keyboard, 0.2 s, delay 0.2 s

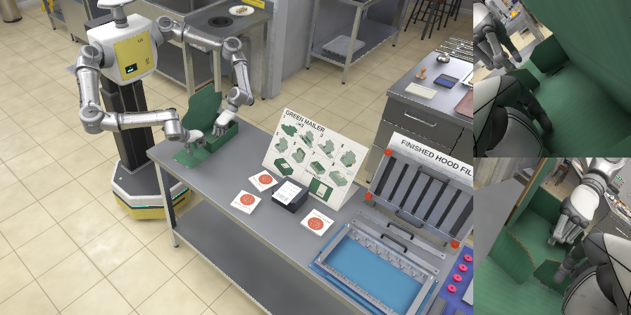R -201 1198 1353, 7 100 7, 71 -10 70, 39, tips 13 13 128, 16 88 130, 7 47 80, -11 43 71. L -90 1240 1504, -5 100 -5, 64 7 77, 19, tips 16 -27 120, 17 -77 123, 7 -47 80, -11 -43 71. Base. Camera 1245, 0 68 73, 100 1 0

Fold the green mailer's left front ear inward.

R> d8 r2 w3 index 1 0 -1 L> d1 z16
